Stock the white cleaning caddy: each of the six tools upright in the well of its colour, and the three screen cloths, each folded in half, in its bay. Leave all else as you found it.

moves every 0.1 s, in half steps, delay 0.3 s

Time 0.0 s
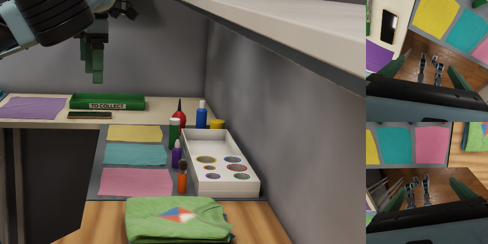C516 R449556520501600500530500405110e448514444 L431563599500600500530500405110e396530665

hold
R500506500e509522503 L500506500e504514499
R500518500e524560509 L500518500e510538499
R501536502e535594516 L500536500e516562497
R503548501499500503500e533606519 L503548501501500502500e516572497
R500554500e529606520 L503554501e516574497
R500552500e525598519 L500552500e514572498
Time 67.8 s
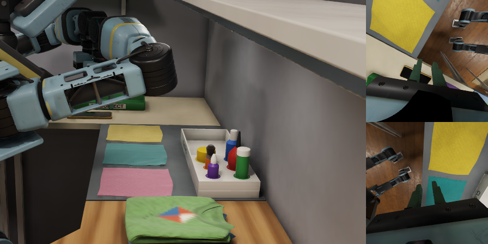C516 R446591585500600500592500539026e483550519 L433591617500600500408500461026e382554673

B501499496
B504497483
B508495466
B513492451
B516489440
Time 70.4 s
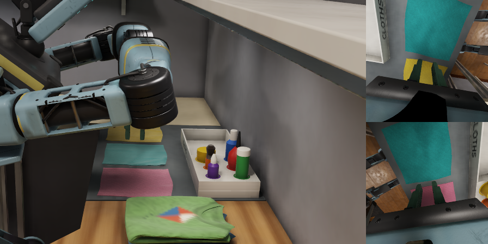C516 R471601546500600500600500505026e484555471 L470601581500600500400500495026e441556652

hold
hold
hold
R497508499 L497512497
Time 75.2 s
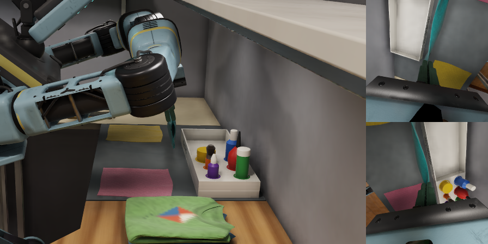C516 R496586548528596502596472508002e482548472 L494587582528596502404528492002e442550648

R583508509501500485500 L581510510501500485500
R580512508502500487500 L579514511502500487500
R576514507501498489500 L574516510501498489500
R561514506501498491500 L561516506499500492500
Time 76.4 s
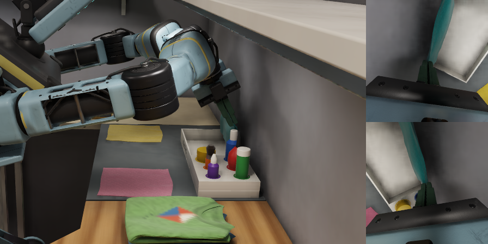C516 R534588552550587504586450508002e484553478 L531589587550587504414550492002e449555638

hold
hold
R500518500e501504497 L500518500
R498536501e503510495 L499536498
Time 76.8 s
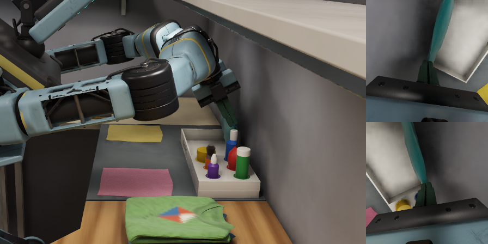C516 R534588552550587504586450508002e484553477 L531589587550587504414550492002e449555638

R493548498501500502500e504518492 L496548499501500502500e499516509
R487548498499500504500e504522492 L487550500499500504500
R476542497501500508500e504520492 L476542497498500507500
R468542498499500511500e502514493 L468542498499500511500
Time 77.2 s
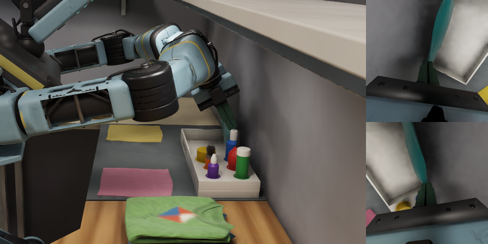C516 R534592552550587504586450508002e484554477 L531593586550587504414550492002e449557638

R465538496498500513500e501516491 L465538496500500513500
R463536497498500513500e502518493 L465536496500500513500
R463540497500500513500e503518495 L463540497498500513500
R465536496499500511500 L465538496498500513500
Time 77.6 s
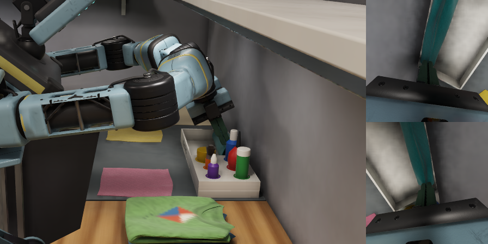C516 R529602552545589504589455508002e485558475 L526603586545589503411545492002e449561641

R465530496498502513500 L465532496499500515500
R467526496497500518500 L468526498499500515500
R476516497499500515500 L476516497499500515500
R482510497500500513500 L483508499500500513500
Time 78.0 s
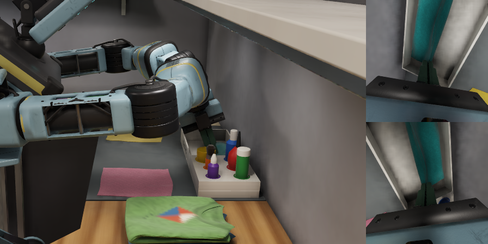C516 R522609551537593503593463508002e485561474 L518611585537593502407537491002e448564643

L491504499
hold
R496506499499500503500
hold
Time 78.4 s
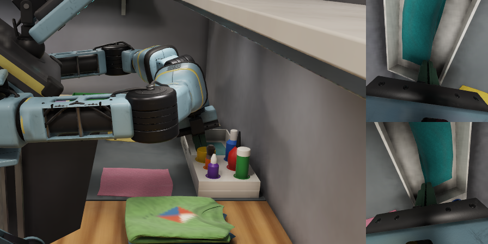C516 R516613550528596503596472508002e485563474 L513615585527596502404527491002e448566643

R497506499499500503511 L500498500500500500511
R498504501
R498502501 L500496500
hold
hold
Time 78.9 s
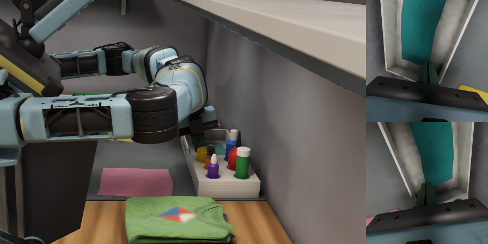C516 R516613550526596503596473508002e485564474 L513615585526596502404526491005e448566643

hold
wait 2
R496480499 L494480500
R489458497 L487458500
R482438495 L482438495
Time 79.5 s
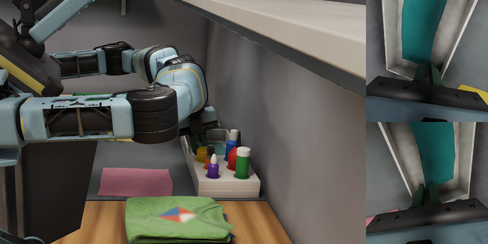C516 R516613550526597502596474508013e485564474 L513614585526596502404526491013e448565643

R476432491501500502513 L476434489499500503513e495460497
R469446476499500504500 L469446474499500504500
R461468458500502506500 L463466457500502506500
R452492435499502509500 L455490437499502511500
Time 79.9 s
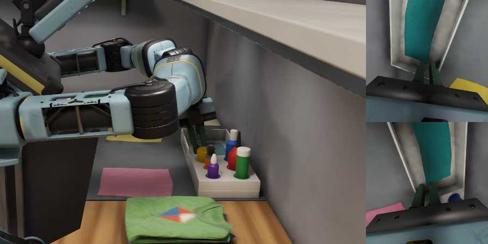C516 R513605550526597502596474509013e485560474 L510607585526596502404526491013e447562644

R444504421500502513500e482498424 L447502420500502513500
R439510414499502515500 L443508411500502513500
R438510410499502515500 L442508409498502513500e520496443
R436512411499502515500 L441508412498502513500e517494442
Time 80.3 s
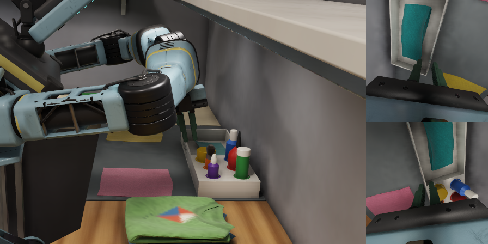C516 R505597541522598502597478508018e483557465 L502599576522598501403522492026e448556639

R436512411499502515500 L440508410498502513500
R438512410498502513500 L442508409498502513500
R439510412498502513500 L443508413500502513500
R446510423498502513500 L451510425500502513500
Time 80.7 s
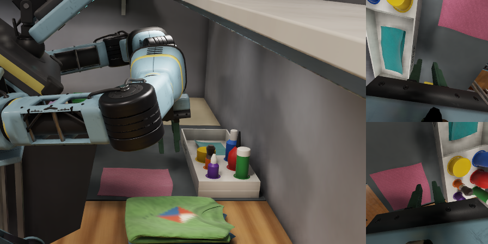C516 R492600523512599501599488507026e477558447 L490600557512599500401512493026e453556628

R456512440499502511500 L460512439499502511500
R473520462 L475518462
R485524480499500504500 L488522481499502503500e502508487
R494516494 L496516495e501500496
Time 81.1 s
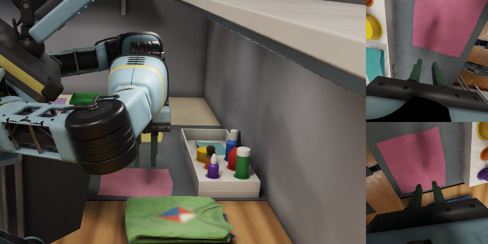C516 R479602505503600500600497505026e467562430 L477602539503600500400503494026e455557613

Le500498500
hold
hold
hold
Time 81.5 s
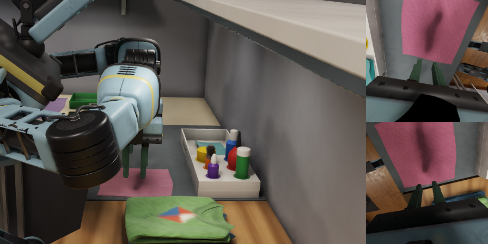C516 R475606499500600500600500505026e462565425 L474606534500600500400500495026e456558609

hold
R501510497 L499512496500498500500
R503530495500498500500 L497534490500496500500
R502542493500496500500 L496550489
R501540496 L500550494500498500500
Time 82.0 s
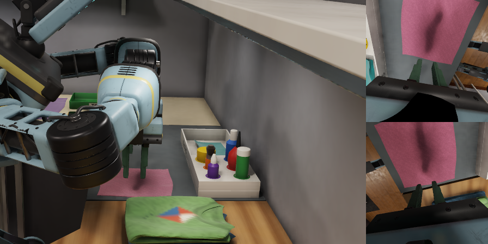C516 R475606499500600500600500505026e462565425 L474606534500600499400500495026e456558609

R499530498 L499536496
R500518500 L500520500
R500508500 L500508500
R500506500 L500506500
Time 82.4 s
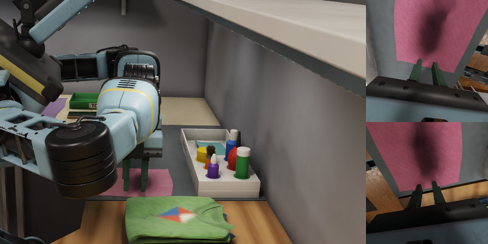C516 R476614498500600500600500507026e461568424 L473615532500600499400500493026e457563608

hold
hold
R500504500501500502490 L500506500500500500490
R500506500501500502490 L500506500500500500490
R499506498500500500491 L501508502500500500490
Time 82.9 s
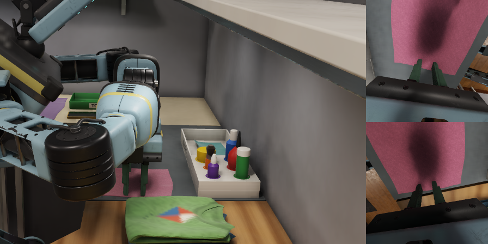C516 R476616498500600500600500507026e461569423 L473617532500600499400500493026e457565608

R499506498500500500492 L501506502500500500492
R499504498501500502495 L503506501500500500494
hold
R499502498 L503504501
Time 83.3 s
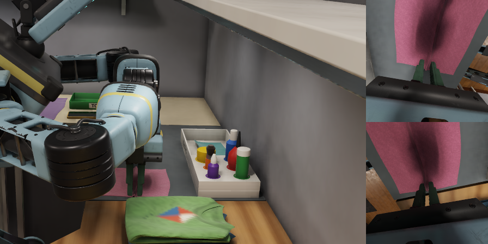C516 R476616498501600500600499507007e461569423 L473617532500600499400500493011e457565608

R499502498498500501500 L503502501
R499500498
hold
L503500501
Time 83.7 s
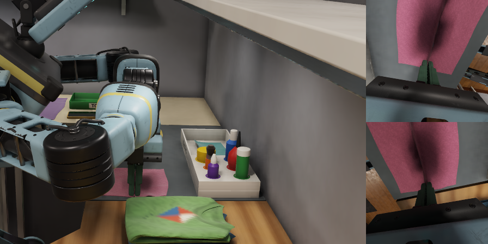C516 R476616498500600500600500507002e461569423 L473617532500600499400500493003e457565608

R502500499
hold
hold
R500478500 L501480502
R500456500 L501456502
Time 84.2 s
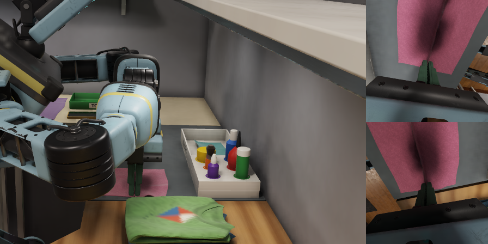C516 R476615498500600500600500507002e461569423 L473617532500600499400500493003e457565608

R500434500 L498434501
R501422502 L498422501
R507420508499500498500e512464517 L503420510501500497500e492450501
R512428519501500496500e517462526 L511428522501500496500
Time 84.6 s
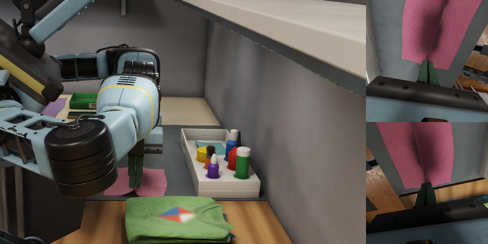C516 R476609498500600500600500507002e461568424 L473611532500600499400500493003e457563608

R523446541501500491500e528464542 L524444543501500491500
R536464562500498485500 L536460562502500487500
R545478576500498481500 L543474577503498482500
R549482581502500480500 L547478582502498479500
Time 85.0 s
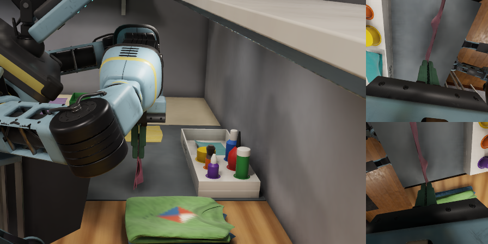C516 R477593501503600500600497506002e464561427 L475594535503600499400503493003e455553609

R549486583502500479500 L547482584502500479500
R551486582502498479500 L550482585502500480500
R557486581502498479500e527480571 L553482582504498480500
R560488577504500478500e521482567 L558486578504498480500
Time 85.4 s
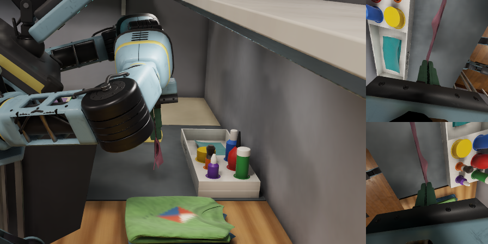C516 R487588517515599501599485507002e473555441 L484589551516599500402516493003e453550621

R567494571502500479500e518488564 L563490572502500480500e481496546
R571496566502498480500e515492562 L570494568503500482500
R572500555503498482500 L571500557503498484500
R573504544501500483500 L569504547501498485500
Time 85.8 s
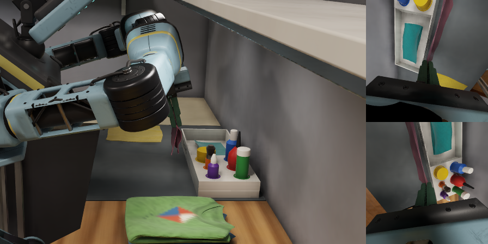C516 R499585534530595502595470507002e479551457 L496586568531595502405531493003e449550635

R574510535501500485500 L569508539502500487500
R575510533502500487500 L572510536502500487500
R577512526500500487500 L574514527501498489500
R575514518501500489500e503504524 L572516521501498491500
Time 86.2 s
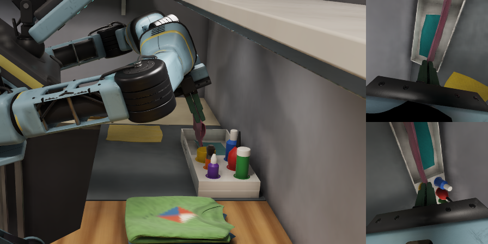C516 R512585545539592503592460508002e482551468 L510585578540591503409540492003e446551641

R561512512501500491500e504506518 L559514515501500491500
R544508507499500492500e502506514 L543510510
R524506503 L523506505
R510502499499500498500 L507504502
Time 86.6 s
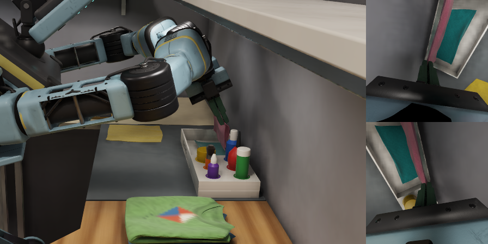C516 R530587551547588504588453507002e484553475 L527588585548588504413548493003e448554639

hold
hold
hold
hold
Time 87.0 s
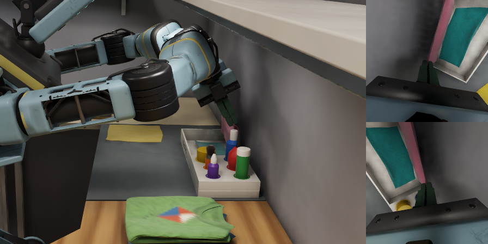C516 R534588553549587504587450507002e484553478 L531589586549587504413550493003e449555637

hold
hold
R501520496 L499518498
R499538496 L499536498
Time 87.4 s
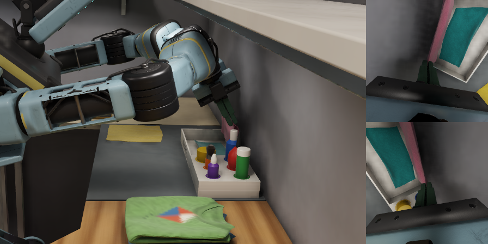C516 R534588553549587505587450507002e484553478 L531589586550587504414550493003e449555637

R492548496499500503500 L491548499501498502500
R484546495500500506500 L480546498500498506500e497516511
R473544494499500509500 L472542496499500509500e497510511
R467540494499500511500 L467540496499500511500
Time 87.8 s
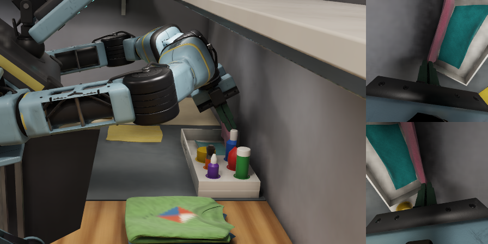C516 R533592553549587504587451508002e484555477 L531594586550587504414550493003e449557638

R465540494497500511500 L465540496500500513500
R465538494498500513500 L463538497500500513500
R465538494500500513500 L463538497498500513500
R465536494500500513500e500508494 L465538496498500513500
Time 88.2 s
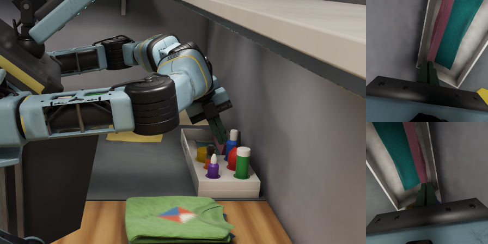C516 R528601552544590504590456508002e485560476 L525603585544590504411544492003e449560640

R467532494498502513500e500508494 L465532496499500515500
R468526493497500516500 L468524498499500517500
R475518493497500516500 L474520498499500515500
R484506495498500513500 L483508499500500513500
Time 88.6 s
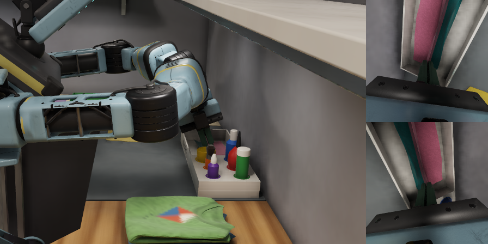C516 R520609551535594504593465508002e485563474 L517610585536593503407536492003e448564643

R491502497 L489504499
hold
hold
hold
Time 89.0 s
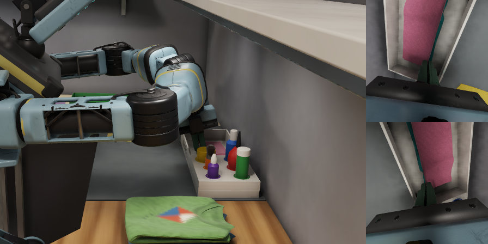C516 R515612551526597503596474509002e486565474 L512613584526596502404526492003e448566643

R501500497500500500511 L500498500500498500510
R501498497 L501496502
L500496500500500500500
hold
hold
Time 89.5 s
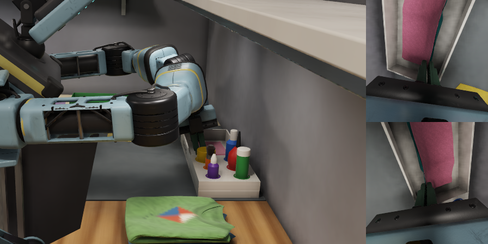C516 R515612550526597503596474509009e486565474 L512614585526597502404526492012e448566643

hold
hold
R496482499 L495480497
R489462499 L489460499
R480446504 L480446504
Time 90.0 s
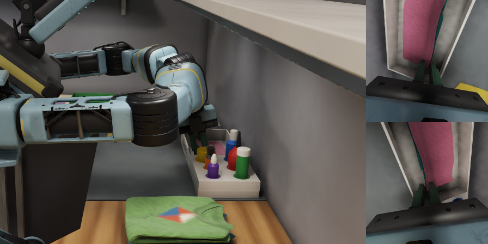C516 R515612550526597503596474509013e486565474 L512613585526597502404526492013e448566643

R474444510499500503513 L472446511501500502513e488470514
R464458524499502504500 L462458527500500506500e478472530
R453478538501502508500 L451478543499500509500
R440496555499500511500e500488554 L441496559499502511500
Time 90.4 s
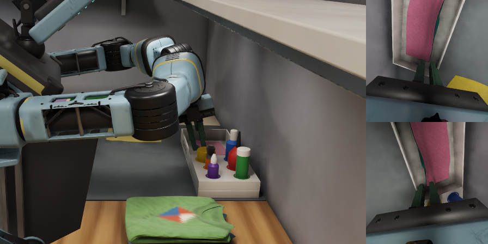C516 R512603551525597503596474509013e485562474 L509604585526597502404526492014e447562644

R433502565497500511500 L434502569499502511500
R428506571497500511500 L429506575498500513500
R426508572500502513500 L427506575498500513500
R426508572500502513500 L427506575500502513500e438504562
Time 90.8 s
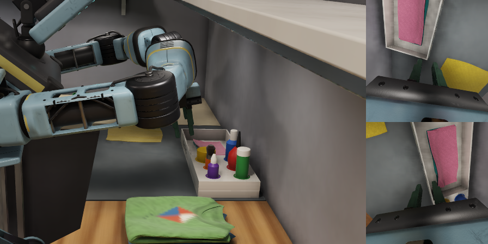C516 R501599560519598502598480508026e485558481 L498600595520598502402520492026e441559653

R426508570500502513500 L427506575500502513500e433504559
R426506570500500513500 L427506575498500513500e433508553
R429508568500500513500 L431508572499500515500e432510549
R436510562499500511500 L437506566500500513500
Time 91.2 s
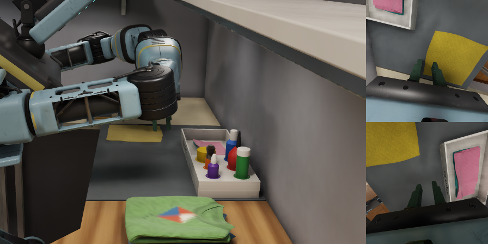C516 R486601575511599501599489507026e484558497 L483601611512599501401512493026e429561667

R447510552501500508500 L446508555501502510500
R464516532500500506500 L463516537500502506500
R482520516 L483518518499500504500
R495514506 L495512506
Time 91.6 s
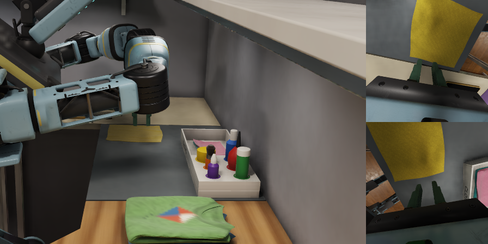C516 R471603589502600500600498507026e480559512 L469603626503600500400503493026e414563678

hold
R500500500 L500502500
hold
L500500500
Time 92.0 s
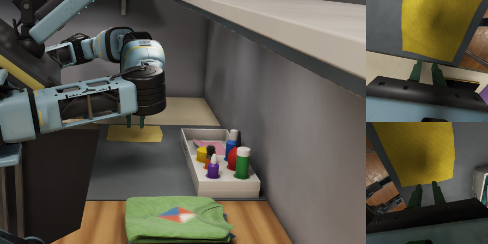C516 R468606593500600500600500507026e478562517 L465606630500600500400500493026e409565681

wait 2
R497506499501502502500 L501508496
R497520497 L498520488500502500500
R496532495500502500500 L499532484
R497536497 L498540482500502500500
R495532497500502500500 L498540486
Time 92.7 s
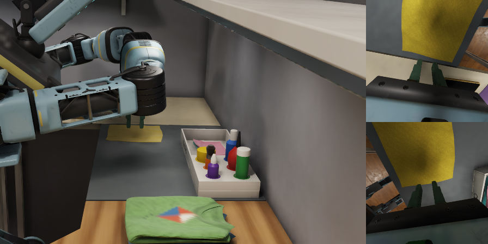C516 R467606593500600500600500507026e478562517 L465606630500600500400500493026e409566681

R497528499 L498534492
R500520500 L501524497
R500514500 L500514500
R500508500 L500508500
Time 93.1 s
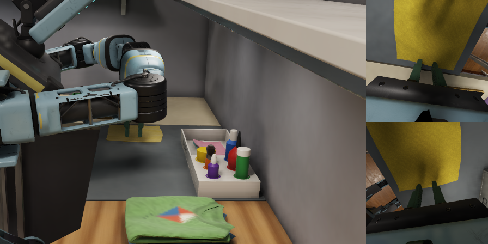C516 R466613592499600500600501505026e479566516 L464614626500600500400500495026e410569681

L500508500
hold
hold
R500510500500500500490 L500508500500500500490
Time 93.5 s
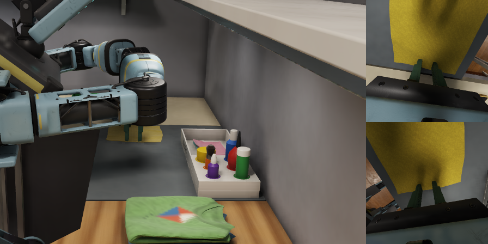C516 R467615592500600500600500505026e479567516 L464617626500600500400500495026e410570681

R500510500500500500490 L500510500500500500490
R499510498498500501490 L501510502500500500490
R501510497499500503491 L501510504500500500492
R501510497499500503493 L501508504500500500492
R501508497
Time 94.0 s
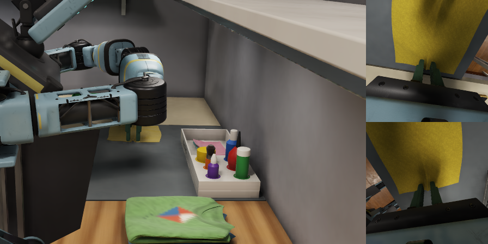C516 R466615592500600501600500505016e479567516 L464617626500600500400500495017e410570681

hold
R499506498500500500495 L501506502
L503504501
R500504500 L503504501500500500495
